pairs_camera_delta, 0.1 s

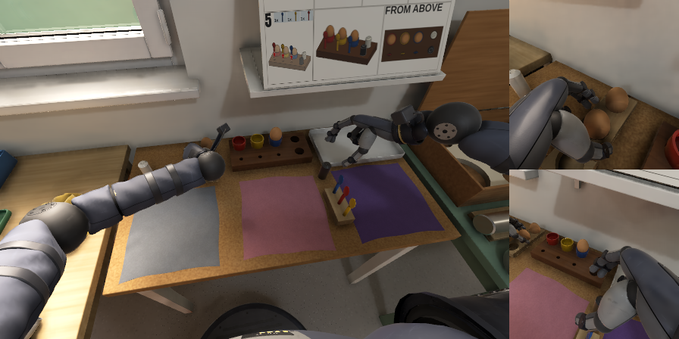R 213 -51 567, -47 59 66, -26 -80 54, 66, tips 15 6 124, 24 87 125, 6 87 125, -10 40 66, -21 39 60. L -165 -48 763, 16 8 98, 90 40 -18, 63, tips 15 -8 124, 24 -86 126, 6 -86 125, -10 -40 66, -21 -39 60. Base. Head -10 52. Camera 609, 0 -62 -79

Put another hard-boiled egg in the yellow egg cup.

R: position x=+0 y=+0 z=+0 grip=-1 thumb thumb_x=+0 thumb_y=+1 thumb_z=+0 index index_x=+0 index_y=+0 index_z=+0 middle middle_x=+0 middle_y=+0 middle_z=+0 ring ring_x=+0 ring_y=+0 ring_z=-1 little little_x=+0 little_y=+0 little_z=+0 | L: position x=+0 y=+0 z=+0 grip=-6 thumb thumb_x=+0 thumb_y=-5 thumb_z=+0 index index_x=+0 index_y=+4 index_z=+0 middle middle_x=+0 middle_y=+5 middle_z=+0 ring ring_x=+0 ring_y=+0 ring_z=+0 little little_x=+0 little_y=+0 little_z=+0
